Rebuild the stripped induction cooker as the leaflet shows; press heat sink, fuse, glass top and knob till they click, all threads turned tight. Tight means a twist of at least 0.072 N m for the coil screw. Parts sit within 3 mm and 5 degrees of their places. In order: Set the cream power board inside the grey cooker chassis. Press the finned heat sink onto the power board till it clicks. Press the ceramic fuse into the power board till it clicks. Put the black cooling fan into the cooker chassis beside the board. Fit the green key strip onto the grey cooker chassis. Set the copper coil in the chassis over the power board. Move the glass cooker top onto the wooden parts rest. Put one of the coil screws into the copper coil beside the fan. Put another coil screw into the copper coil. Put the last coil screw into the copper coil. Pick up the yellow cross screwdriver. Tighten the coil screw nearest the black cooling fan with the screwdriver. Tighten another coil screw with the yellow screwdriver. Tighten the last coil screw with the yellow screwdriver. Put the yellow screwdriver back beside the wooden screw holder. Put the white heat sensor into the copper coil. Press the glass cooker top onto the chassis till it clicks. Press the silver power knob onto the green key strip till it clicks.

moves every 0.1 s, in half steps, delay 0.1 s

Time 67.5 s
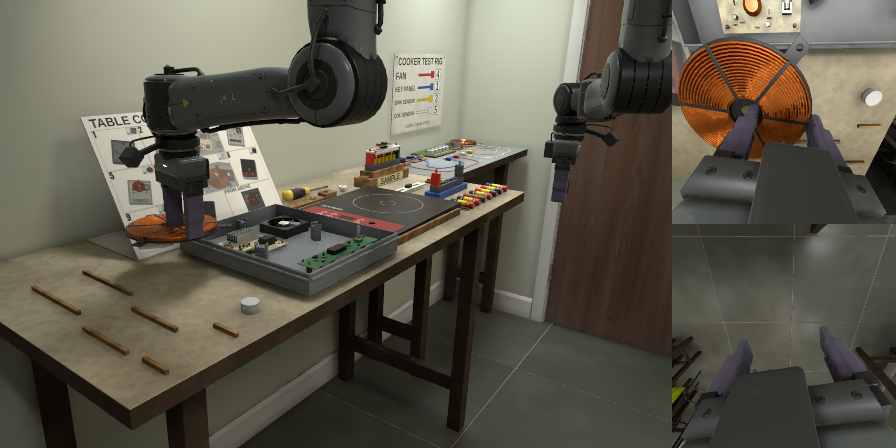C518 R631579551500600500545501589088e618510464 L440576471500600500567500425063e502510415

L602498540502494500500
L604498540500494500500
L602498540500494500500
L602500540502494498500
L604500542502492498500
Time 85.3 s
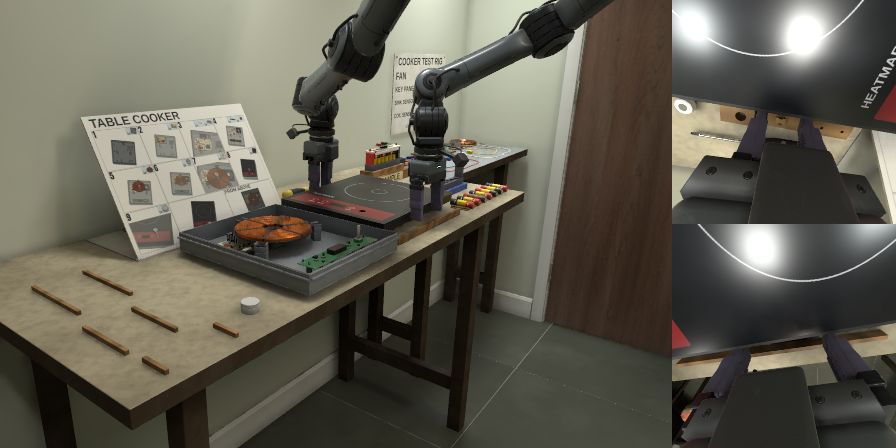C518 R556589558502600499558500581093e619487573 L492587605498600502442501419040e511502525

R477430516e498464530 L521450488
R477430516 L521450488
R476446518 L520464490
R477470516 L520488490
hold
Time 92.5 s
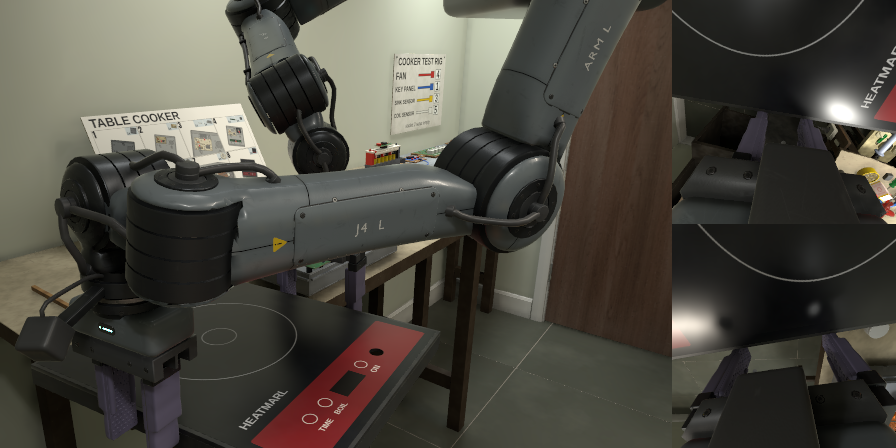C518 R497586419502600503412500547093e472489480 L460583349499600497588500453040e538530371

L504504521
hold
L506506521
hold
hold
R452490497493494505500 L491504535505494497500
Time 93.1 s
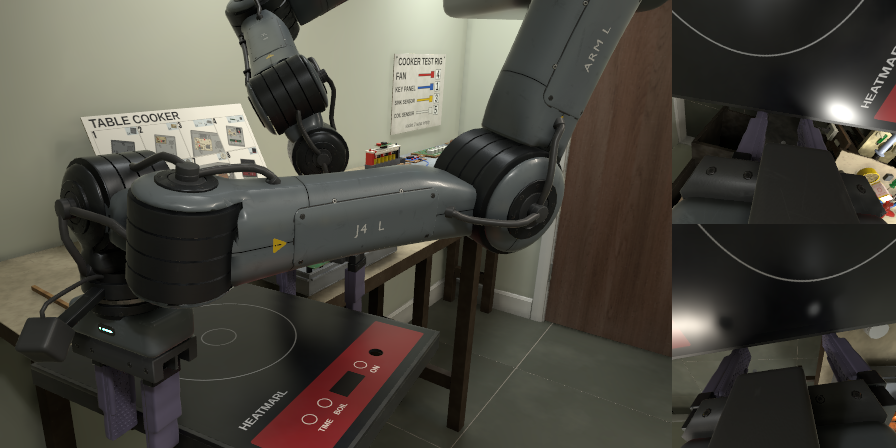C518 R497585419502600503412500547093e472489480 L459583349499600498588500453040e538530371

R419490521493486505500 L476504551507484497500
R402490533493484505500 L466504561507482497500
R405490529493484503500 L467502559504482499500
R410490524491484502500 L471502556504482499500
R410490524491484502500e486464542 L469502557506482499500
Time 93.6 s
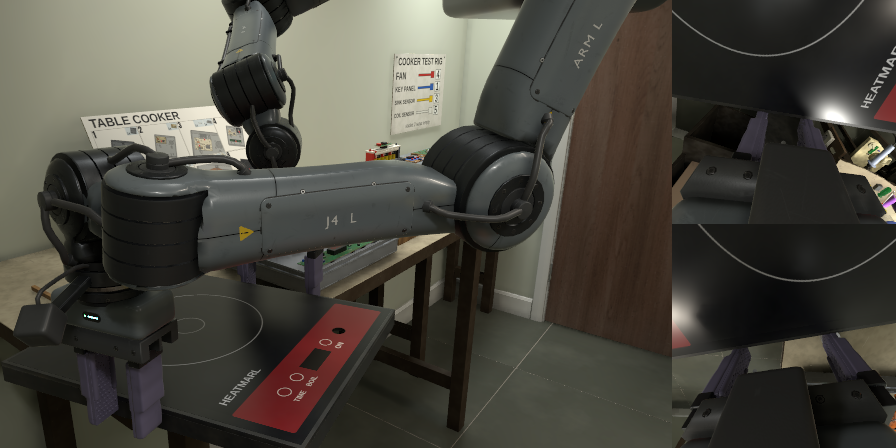C518 R478586432502600503405500532093e467482496 L452584356500600497595499468041e534529368

R408490525493484503500 L466500563506482499500
R408488524493484503500 L466500563506482501500
R411490520493484503500 L466500561506482501500
R413490520491484502500 L466498563506482501500
R413490520491484502500 L464496564506482501500
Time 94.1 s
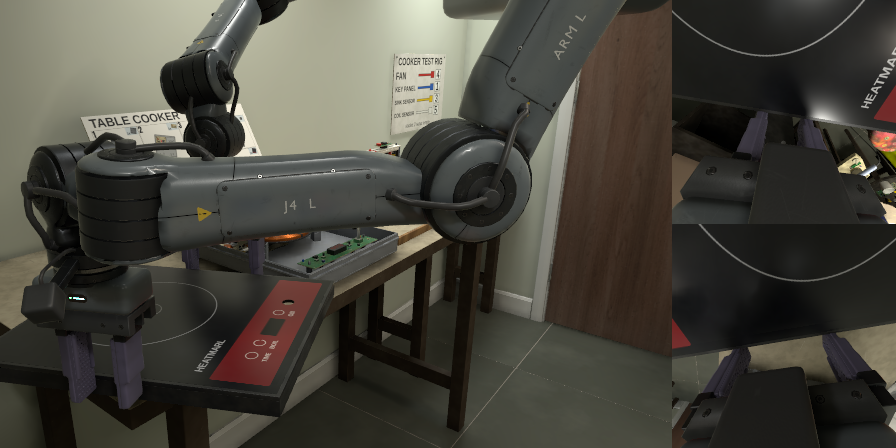C518 R455586446501600503401501514093e466475505 L444584367500600498599499486041e527526368

R415490521493484503500 L463498566506482501500
R415492519493484503500e494480499 L463498566504482501500
R415492517494482501500 L466496565504482501500
R414492516494482501500 L463494566506482503500
R416492515493482503500 L461494568506482503500
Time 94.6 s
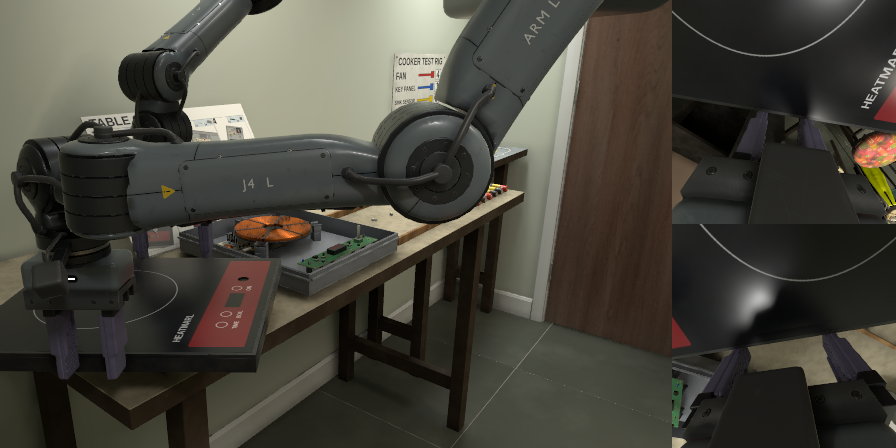C518 R432585458501600503400501496094e464471505 L435585379501600498600499504041e520522370

R418494515493482503500 L463494568506482501500
R420496514494482501500 L463494568506482501500
R434510506496486501500 L466506561504484503500
R452526497496490501500 L472522550504488503500
R479540484 L485534536
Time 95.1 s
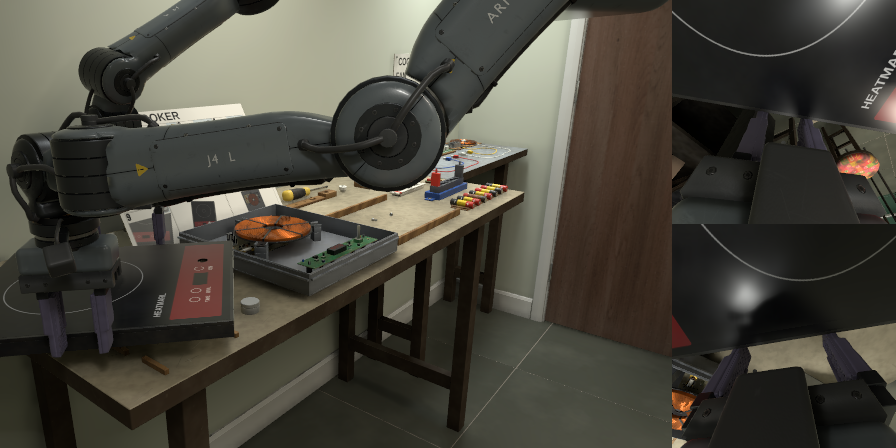C518 R412586468501600502402501481094e464473497 L427586391501600498598500520040e512517373

R496544477 L491536525
R503528474494500501500 L492520521
R503508474
hold
hold
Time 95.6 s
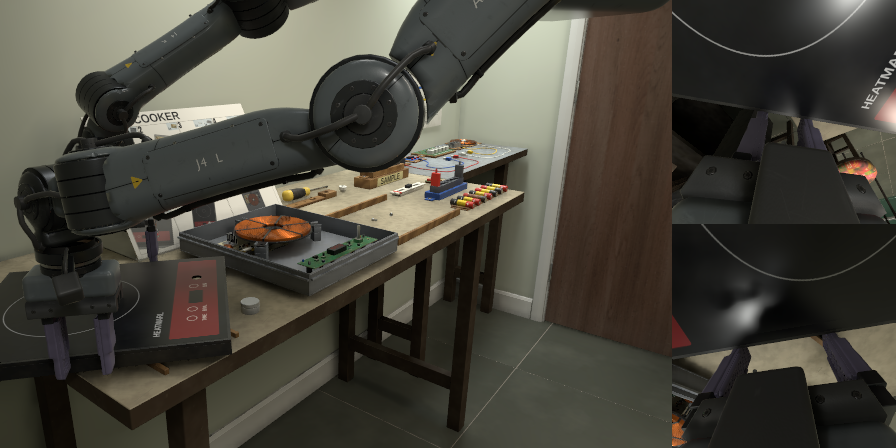C518 R409594470500600502402501478094e467481488 L426594393501600498598500522040e509514373

hold
R503504472 L492498519
R503508472 L492502519
R503510472 L492502519
R503510472 L492502519
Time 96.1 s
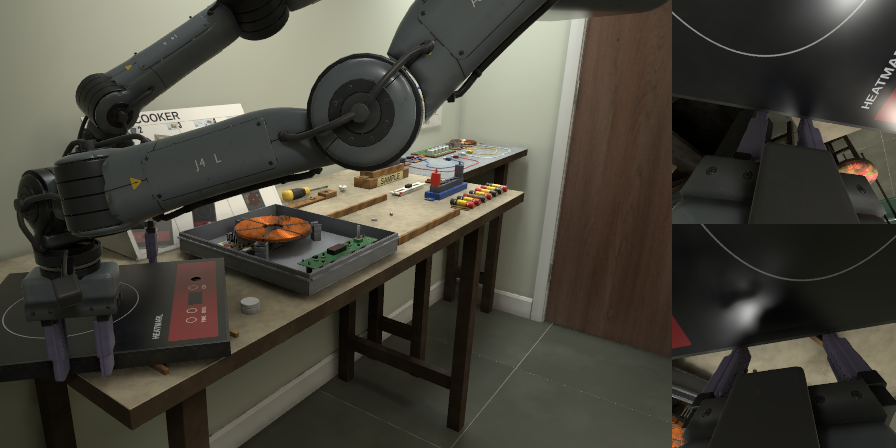C518 R408595470500600503402501478094e468483486 L426595393501600498598500522040e508513374

L492502519
R505506472
hold
L494504519
R505504474
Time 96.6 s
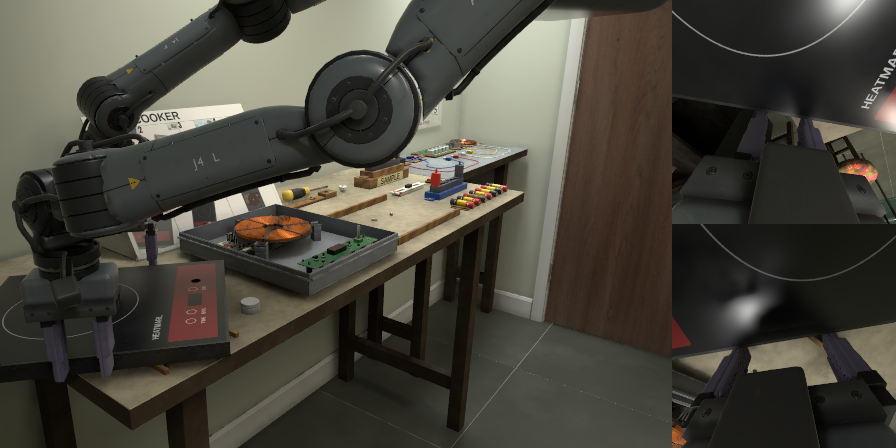C518 R408596470500600502402500478094e468483486 L426595393501600498598499522040e508513374

R504504480 L495502513
R502502488 L499502506
R501500496 L500502500
R500496502 L501496494
R499480506 L501476492
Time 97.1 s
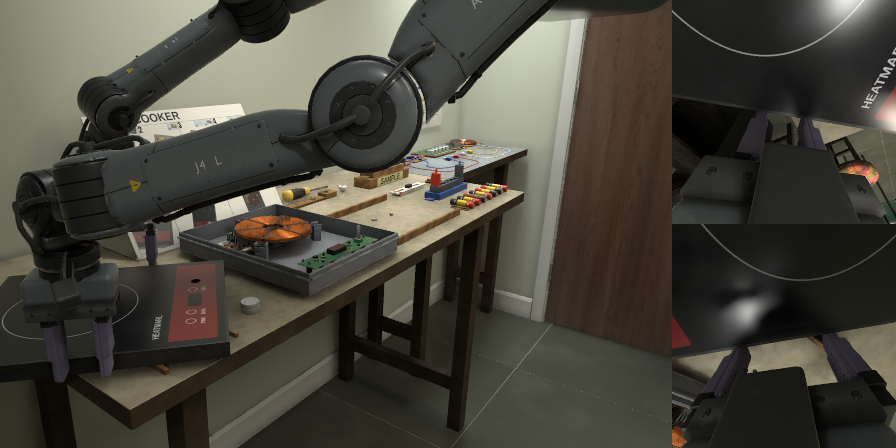C518 R408596470500600500403500478094e468483487 L426596393500600499598500522040e509514373

R500460508 L501456494
R499444506 L500446498
R500442502e484446540 L500446500
R500464500 L500468500
hold
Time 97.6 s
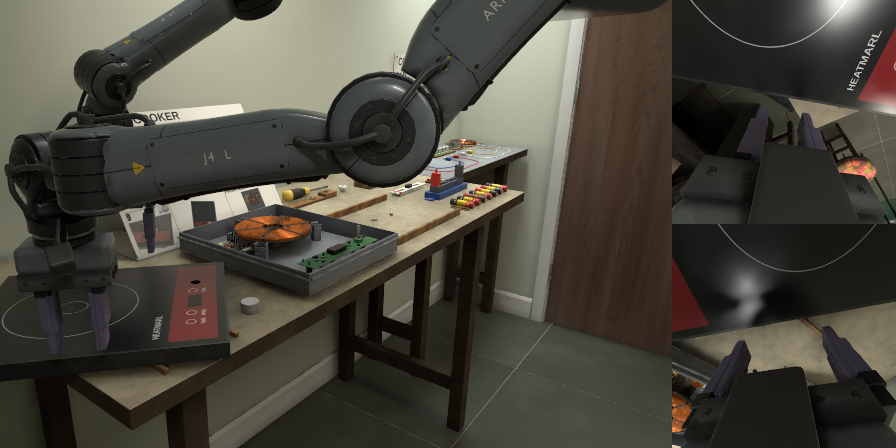C518 R408584471500600500402500478094e464472497 L426584392500600500598500522040e512517374

R502500498
hold
L500498500
R500492500e500492500 L500490500e500490500
R500478500e500476500 L500478500e500476500
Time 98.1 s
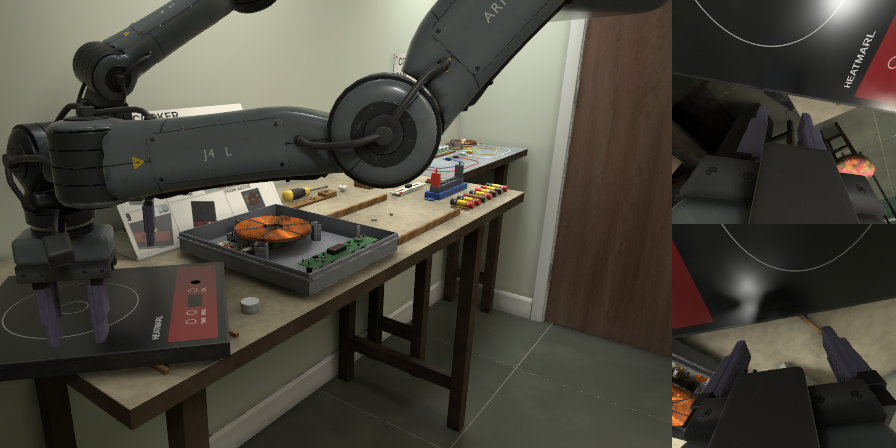C518 R408583471500600500402500478094e464471498 L426583391500600500598500522040e512517374

R500462500e500462502 L498464500e500464500
R500452500e499454506 L498452500e502460502
R500450500e499454506 L500450500e502460502
R500458500e500458502 L502458500e500460500
R500460500e500460500 L502460500e500460500
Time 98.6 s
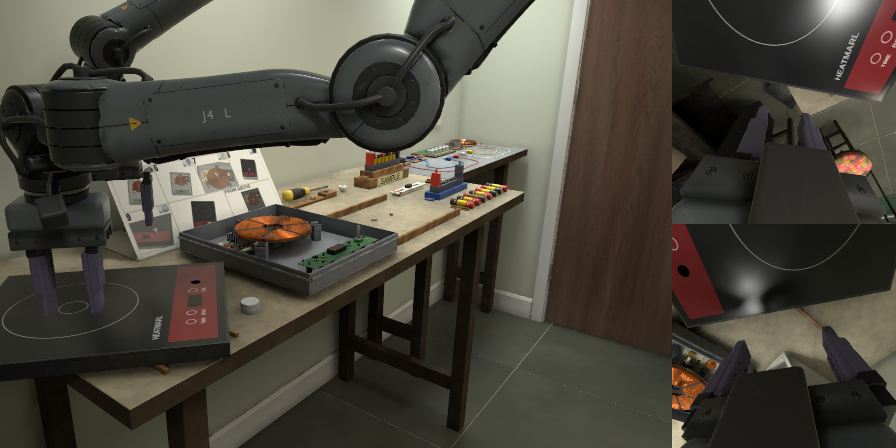C518 R408572471500600500402500478094e464461499 L426572391500600500598500522040e513508374

R500460500e500460500 L500460500e500460500
R500462502e500462500 L500462500e500460500
R500464500e500462500 L500462500e500460500
R502466500e500464498 L500466500e500460500
R500476500e501472494 L500476500e498460498
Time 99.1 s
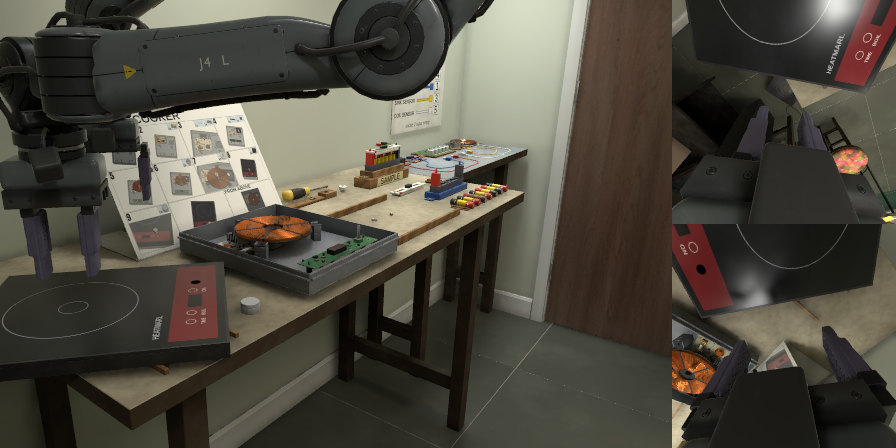C518 R408560471500600500402500478094e464448499 L426560391500600500598500522040e513495374

R500490500
hold
hold
hold
L498498500
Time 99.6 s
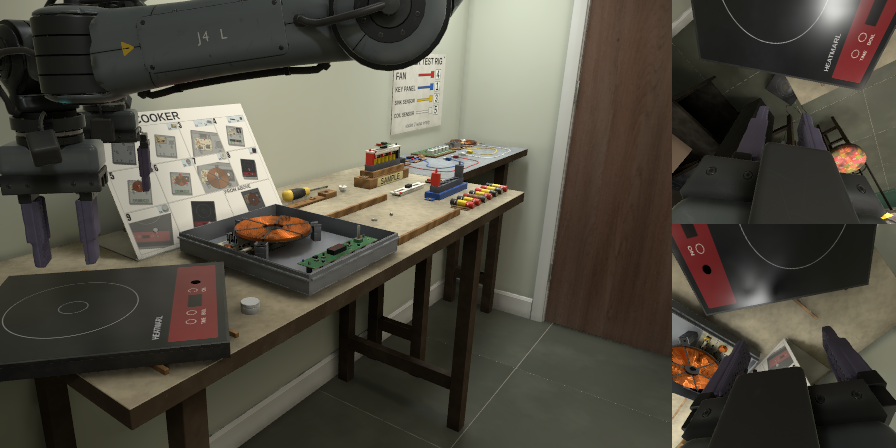C518 R408558471500600500402500478094e464446498 L427558391500600500598500522040e512492374

R507502507500498500460
R535508539500492500460
R562514573500484500460
R573518587500480500500
R576520583500480500460
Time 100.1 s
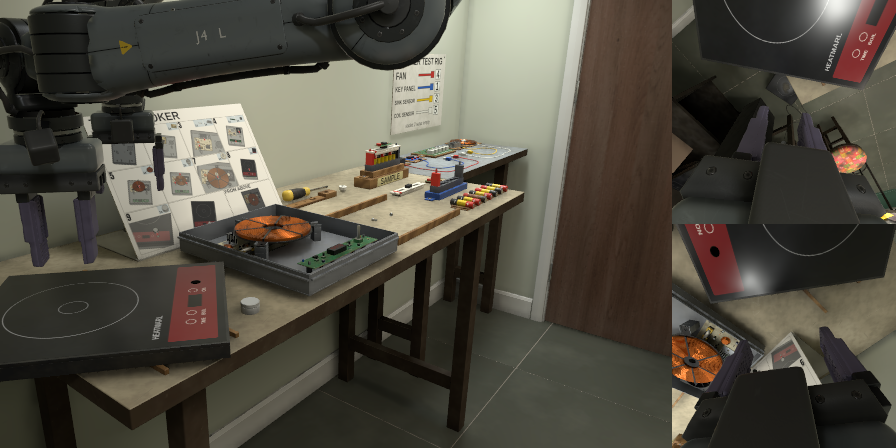C518 R415560479500600500404500472080e465444510 L426558391500600500598500522040e512492374

R575518579500480500462
R574518581500480500500e549506599
R574518583498480500500e555512596
R576520585500480498500
R574518583500480500500e555500575
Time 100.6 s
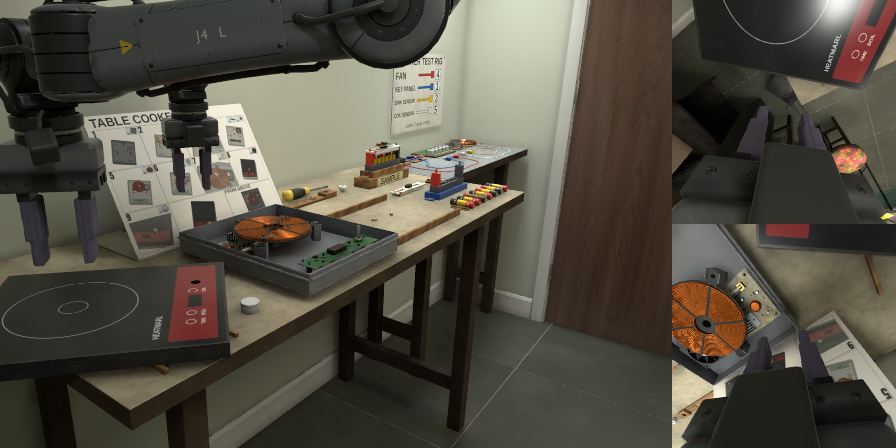C518 R436565502500600500411500453030e476443538 L426558391500600500598500522040e512492374

R572518581500480500500e563504575
R574518583500480500500e559498564
R574518581498480500500e566498561
R574518583500480500500e567502555
R574520585500480500500
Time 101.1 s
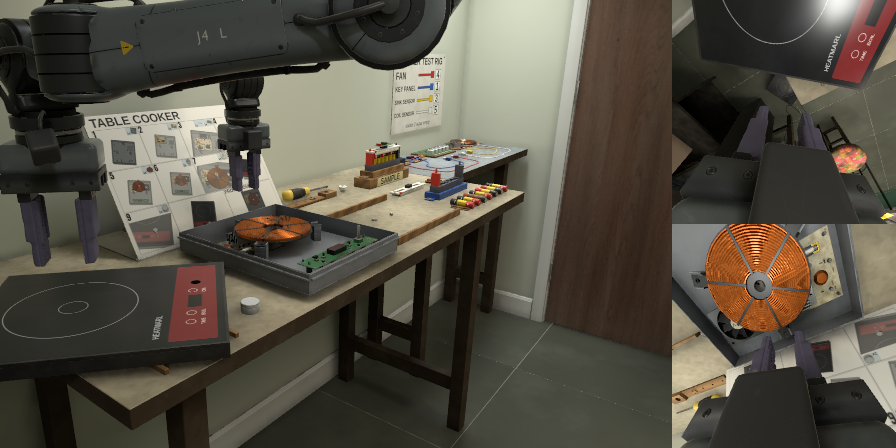C518 R459571527500600500424500435027e497443560 L426558391500600500598500522040e512492374

R572518581500482500500e567492545
R574518583500480500500e564494538
R574520583500478500500
R567526576500478500500
R552540559500486500500
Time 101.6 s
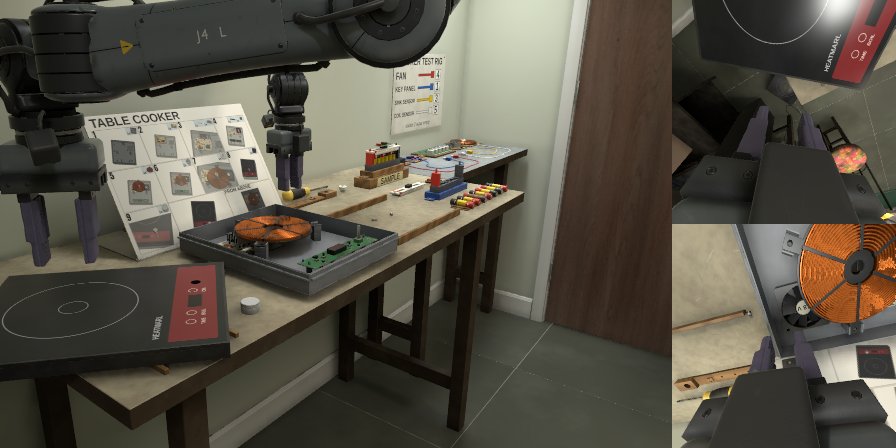C518 R480576550500600500438500422027e513441569 L426558391500600500598500522040e512492374

R534550537500494500500e507526497
R515544515
R505530505
R498512502
hold
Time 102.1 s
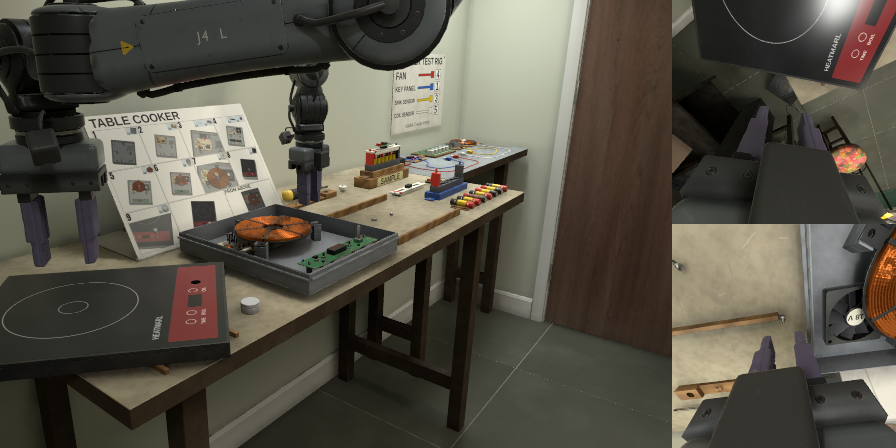C518 R486587557500600500442500419027e512447567 L426558391500600500598500522040e512492374

hold
R498516498500498500484
R498532498500496500500
R499538496500494500500
R498534500
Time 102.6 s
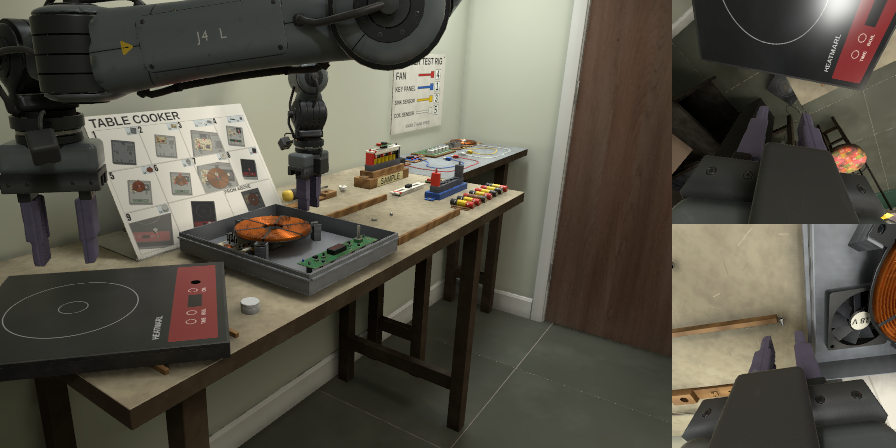C518 R486590557500600500443500418027e510449566 L426558391500600500598500522040e512492374

R500530500
R500524500
R500518500
R498514500
R500508500
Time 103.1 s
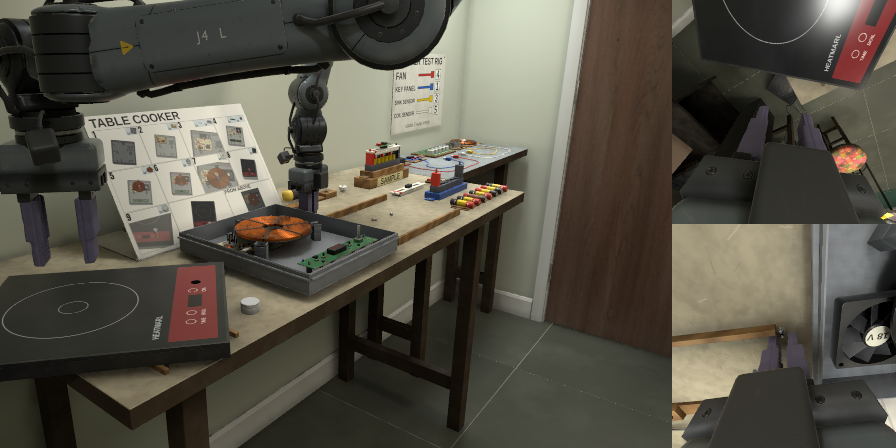C518 R486598557500600500445500417011e508456562 L426558391500600500598500522040e512492374

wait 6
R502500500
hold
hold
hold
R500500502500500500488
hold
R500500500
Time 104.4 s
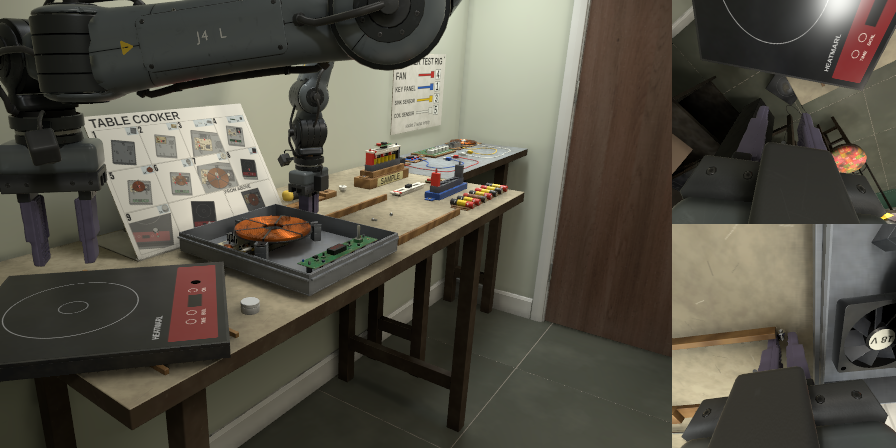C518 R486599557500600500445500417011e508457561 L426558391500600500598500522040e512492374

hold
hold
hold
hold
hold
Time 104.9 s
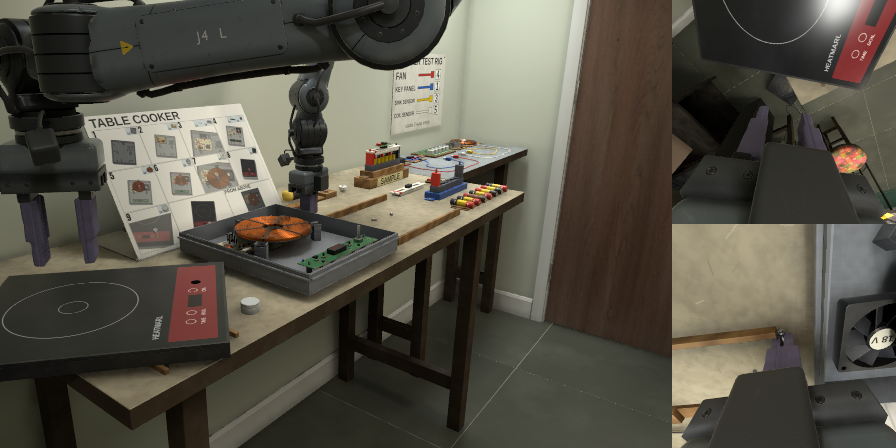C518 R486599557500600500445500417002e508457561 L426558391500600500598500522040e512492374

R500460500
R503422493
R520426471
R537454444
R529480455
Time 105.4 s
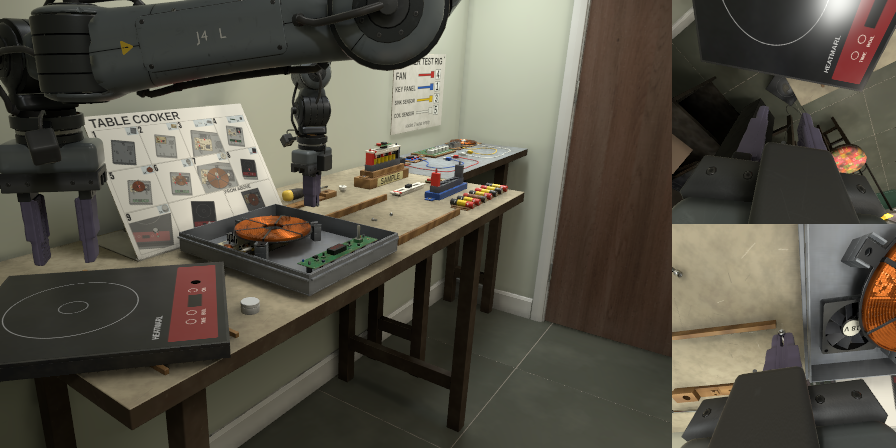C518 R489586552499600500444500417002e513447567 L426558392500600500598500522040e512492374

R509494485
hold
hold
B500500499
B500497495
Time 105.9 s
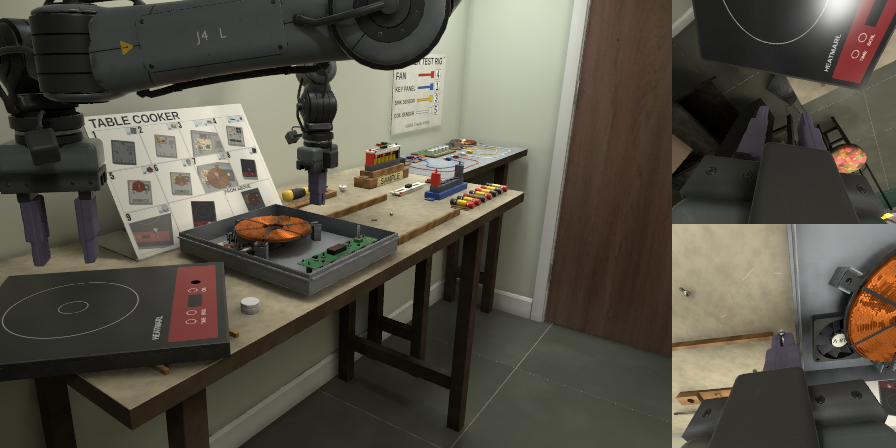C518 R492584549500600500445500417002e514445569 L426558391500600500598500522040e512492374

B499493486
B499489476
B497487466
B492486458
B487485450
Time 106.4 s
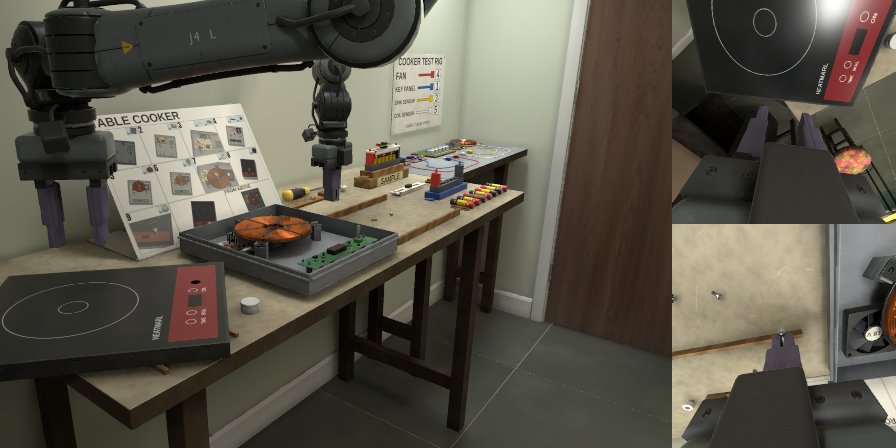C518 R504584562500600500436500423002e530445579 L423558412500600500599500512040e507492386

B485483442
B484480435
B484477430
B484474427
B484471424
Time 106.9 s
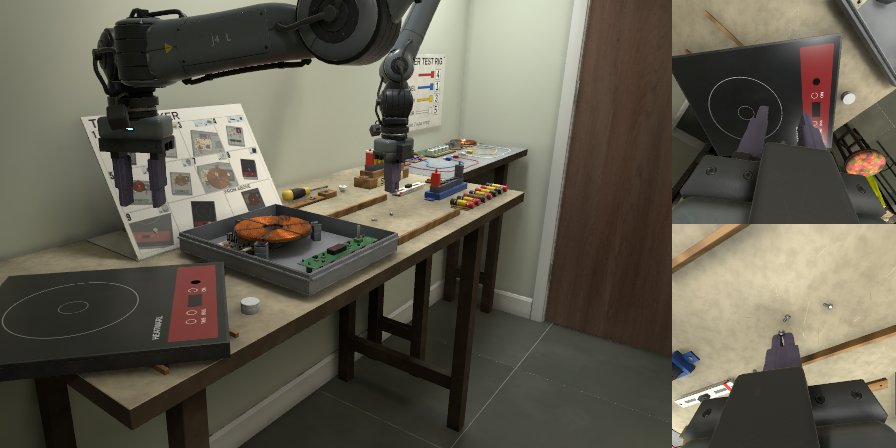C518 R547584585500600500419500442002e576445595 L430558461500600500599500486040e505492414

B485469422
B487467422
B489467423
B492467425
B494468428
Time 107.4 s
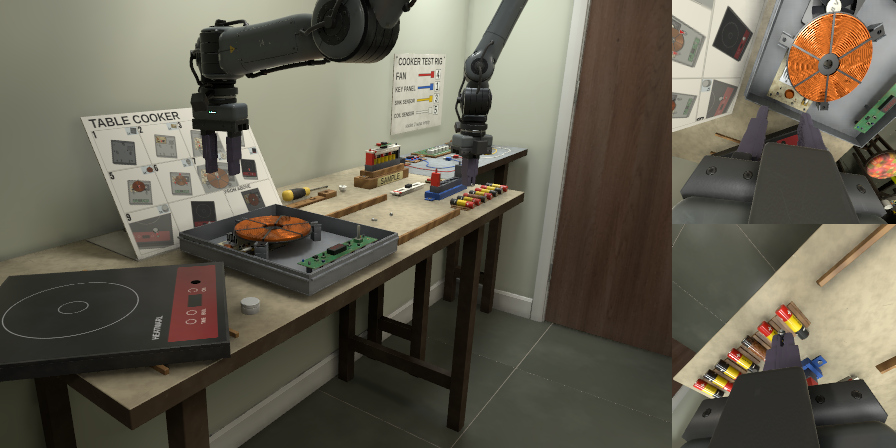C518 R595584601500600500406500466002e620445603 L449558513500600500592500460040e508492444

B496469433
B497472439
B497475446
B498478453
B498482462
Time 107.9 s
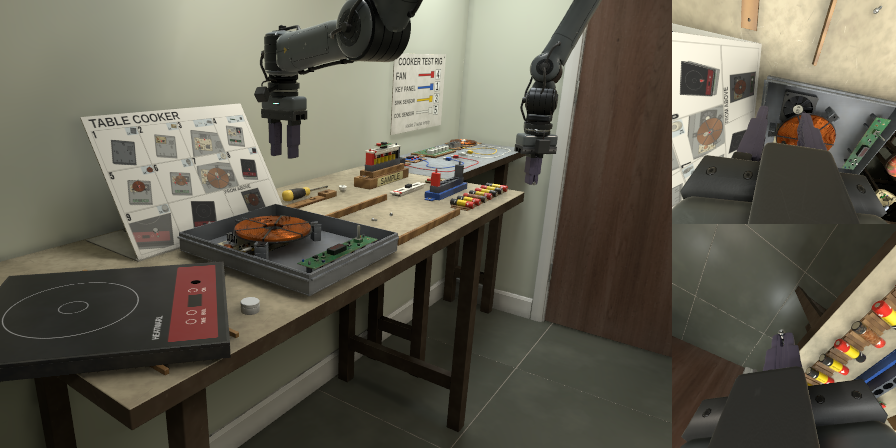C518 R637584608500600500401500489002e664445603 L475558557500600500579500439040e516492477

B499487471
B499491480
B500495490
hold
hold
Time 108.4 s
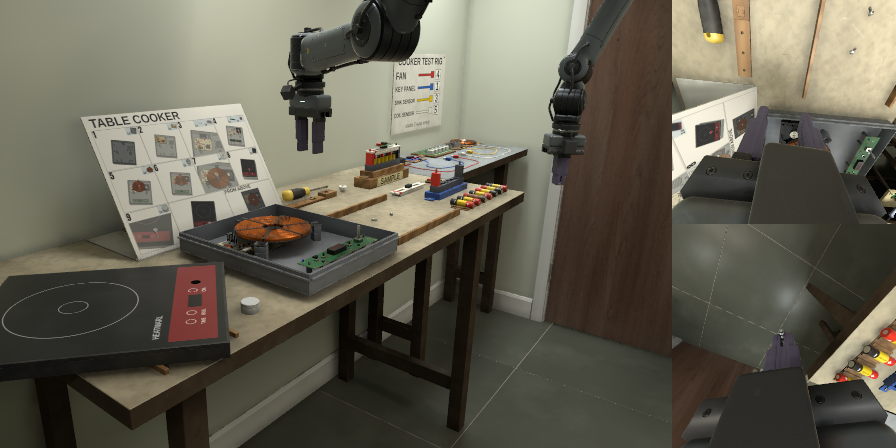C518 R652584608500600500400500497002e682445600 L486558570500600500574500433040e521492490

hold
hold
hold
hold
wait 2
Le485490505
